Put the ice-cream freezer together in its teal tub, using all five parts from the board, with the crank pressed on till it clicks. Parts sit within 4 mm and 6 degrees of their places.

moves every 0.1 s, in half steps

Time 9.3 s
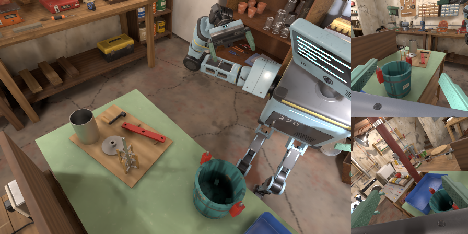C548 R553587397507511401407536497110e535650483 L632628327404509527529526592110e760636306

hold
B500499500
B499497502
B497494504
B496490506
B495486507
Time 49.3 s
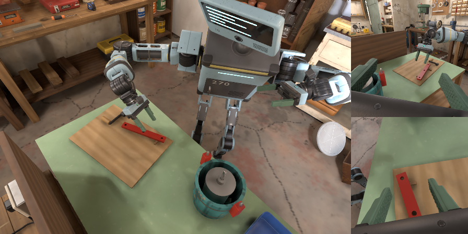C548 R480685401554578469450500414065e442650493 L592628393401509489491526596110e719635422

R438556558500470500500
R457556544501478502500
R483552520501488502500
R499538504
R502518499
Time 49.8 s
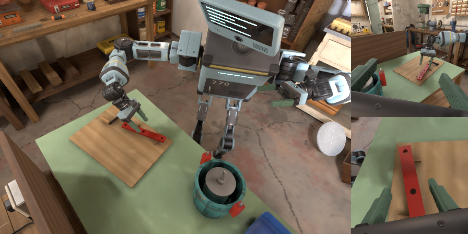C548 R473697408557578476462500408065e442649498 L592628392401509489491526596110e719635422

hold
hold
R505516496
R508534493502500499500
R513544494
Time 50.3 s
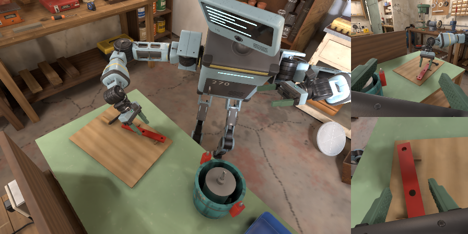C548 R474702407557579477462501408065e442650497 L592628393401509489491526596110e719635422

R513544494
R511538495
R508528498
R504514499
R500504500
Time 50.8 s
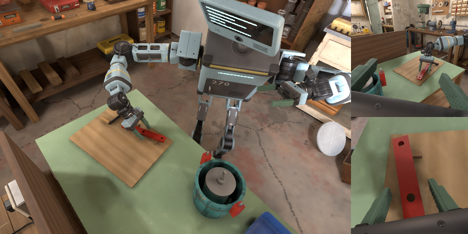C548 R476710406557579477462501408065e442652495 L592628393401509489491526596110e719635422

hold
R500500500500500500460
R500500500500500500460
R500500500500500500460
R500500500500500500460
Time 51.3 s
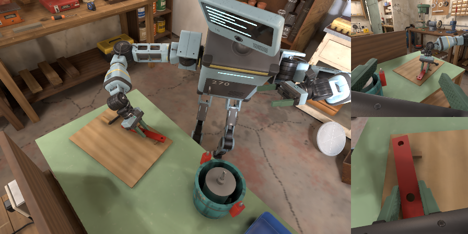C548 R476710406557579477462501408032e442652495 L592628393401509489491526596110e719635422

R500500500500500500468
hold
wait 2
R501476498
R506452492500502500500
R519434471498506501500
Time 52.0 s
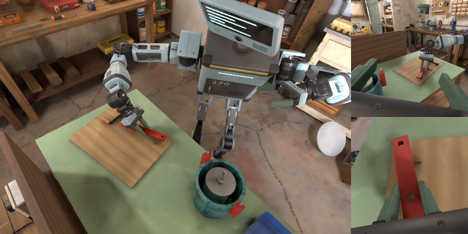C548 R477704405557579476460501408032e442652495 L592628392401509489491526596110e719635422

R532430453500510500500
R544428437500514500500e499504448
R550432429500516500500
R553430426498518501500
R553432426500518500500
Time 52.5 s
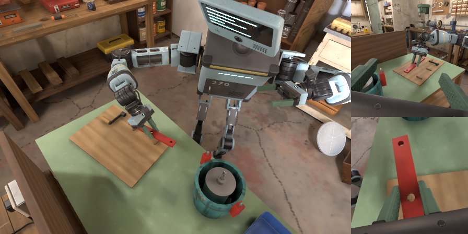C548 R489685387552579468448501415032e442653480 L592628392401509489491526596110e719636422

R553432426499518498500
R554434428498518499500
R551432426498518501500
R551432426500518500500
R552432428499518498500
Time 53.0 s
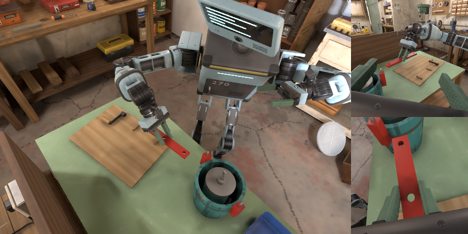C548 R503668366547579460434501425032e448651457 L592628392401509489491526596110e719636422

R552434428498518501500
R552432428498518501500
R554434428500516500500
R558438428499518498500e560456428
R565446432498518501500e561454438
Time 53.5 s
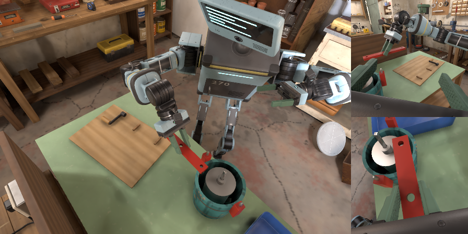C548 R518651346539579453422501437032e462642436 L592628392401509489491527596110e719635422

R575456436498518501500
R583470442500520500500
R590478446498520501500
R594492451498518501500
R594498457498516501500
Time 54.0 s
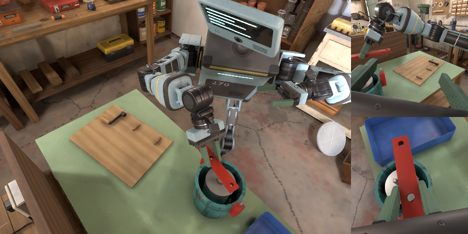C548 R542646331530579447412501452032e483633420 L592628392401509489491526596110e719636422

R585504462500514500500
R557518475499510498500
R528530488
R503522497
R499508502500500500500
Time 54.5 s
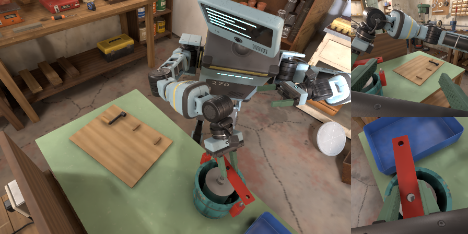C548 R552651326527579445409501457032e494633414 L592629392401509489492526596110e719636422

hold
hold
R498510501
R498522501
R498528501500502500500
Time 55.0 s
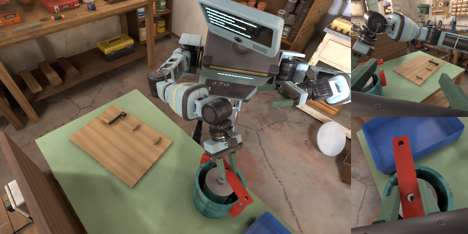C548 R553654326527579444409501458032e493635414 L592629392401509489491526596110e719636422

R499526502
R501526502
R500526500
R500526500
R500528500
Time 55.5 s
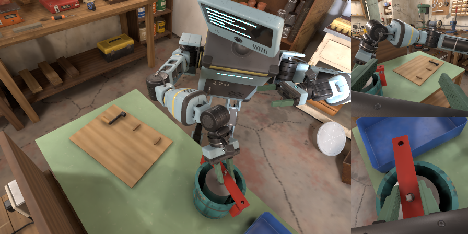C548 R552662326526579444409501458032e491639414 L592628392401509489491526596110e719636422

R500526500
R500524500
R500514500
hold
hold
R501506502502500499522
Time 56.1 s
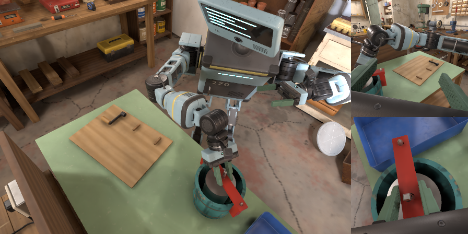C548 R552666325526579444409501458032e491641414 L592628393401509489491526596110e719636422

hold
R500504500
hold
R498496501
R496478507
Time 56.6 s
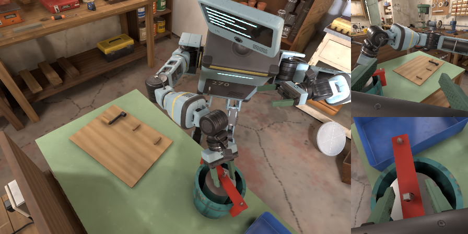C548 R552667325527579445409502458054e491642414 L592628393401509489491526596110e719636422

R491456517
R481444527501504498500
R470444534505510494500
R454456543509516489500
R442474549514522483500e444486536
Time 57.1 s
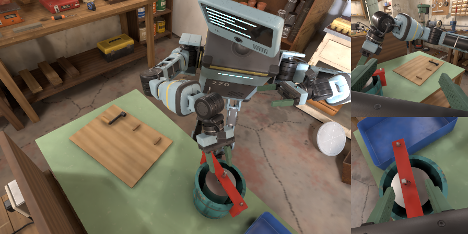C548 R546654333526579445407507465054e484636419 L592628393401509489491526596110e719636422

R436492550517528480500
R438502550517528480500
R437514548517528480500
R437514546515528481503
R438520546518526482500
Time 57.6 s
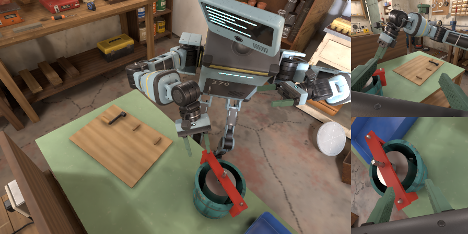C548 R528654347528582450404528493057e468638430 L592629393401509489491526596110e719636422

R438522546518526482500
R438522546517528480500
R438524546517528480500
R440522545515526481500
R439522547516528483500
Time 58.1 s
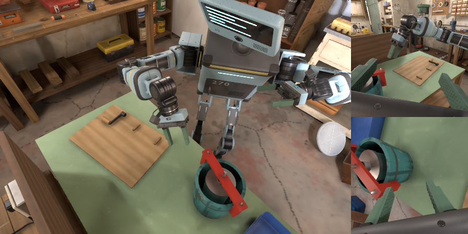C548 R512660360531584455413544522057e456643444 L592628393401509489491526596110e719636422

R439522547518528482500
R438522546517526480500
R438522546517526480500
R438522546517528480500
R440522545515528481500
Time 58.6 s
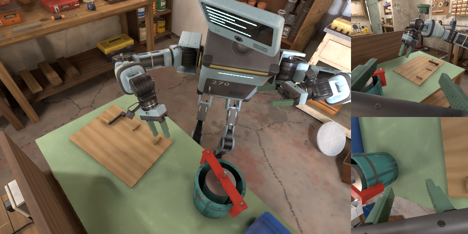C548 R495666373535584460432553551057e447647461 L592628393401509489491526596110e719636422

R440522545516528483500
R438522546518528482500
R438522546517526480500
R438522546515526481500
R438522546517528480500
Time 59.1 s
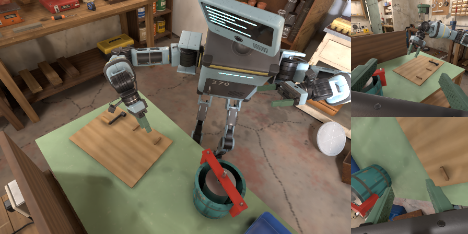C548 R478672385540583462458553573057e443649479 L592628393401509489491526596110e719636422

R440520545517528480500
R440520543515528481500
R438522544516528483500
R438522546518528482500
R438522546517526480500
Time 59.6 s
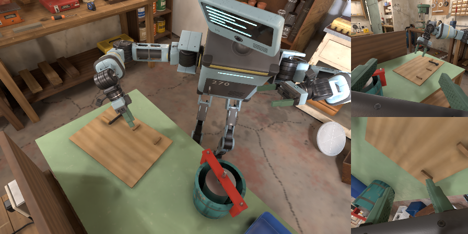C548 R462678398546581463489546588057e442648493 L592628393401509489491526596110e719636422

R440522545517526480500
R440522545517528480500
R438522544515528481500
R438520544516528483500
R440520545518526482500
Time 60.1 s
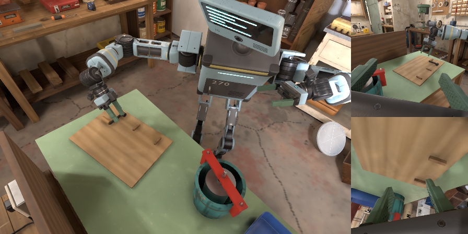C548 R445684410551577463521531593057e443647503 L592628393401509489491526596110e719635422

R440522545517526480500e501502518
R438522544515528481500e500504515
R438520544516528483500e500502513
R440520543516528483500e499500504
R443528540516526483500e499502498
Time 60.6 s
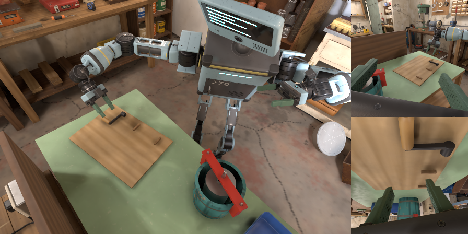C548 R428689422555573460548511587057e443647507 L592628393401509489491527596110e719636422

R450536536516524483500e498506494
R472540519509516489500
R495542504
R503526497
R502510499
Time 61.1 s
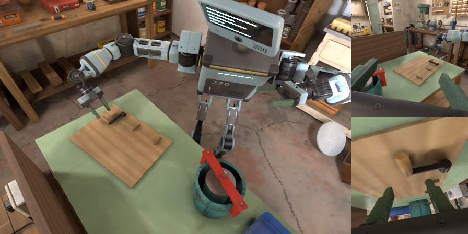C548 R422699427557571459559501581057e443648505 L592628393401509489491526596110e719636422

hold
R500500500502500499500
hold
hold
R503514497
